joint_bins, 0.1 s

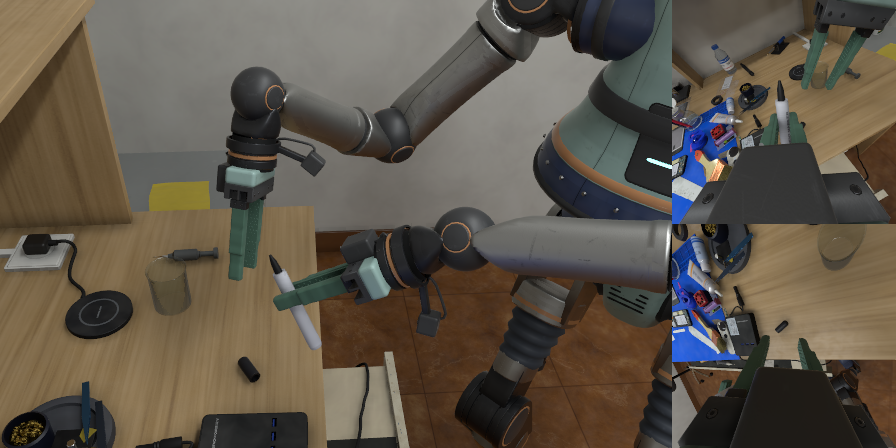R joints 24 31 9 96 39 -105 62, 492 -386 148, 34 14 -93, -83 -42 -37, 42. L joints 76 -11 -101 62 -135 22 -150, 516 -274 177, 44 -74 -51, -90 -40 -18, 14. Torso joints 359. Camera 892 135 697, -60 -53 -60, -66 75 0

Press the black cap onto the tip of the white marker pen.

132 125 129 118 127 126 135 132 128 128 129 128 126 129 129 1 128
